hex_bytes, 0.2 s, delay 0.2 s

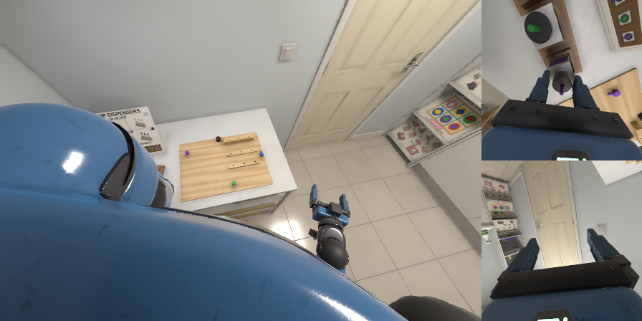R 331 593 184, 35 34 87, -93 0 37, 94. L -525 782 406, 0 100 0, 53 0 85, 45. Base. Camera 908, 0 88 48, 100 0 0

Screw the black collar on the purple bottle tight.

8008008008008008000008047FC80080480746986A800800800
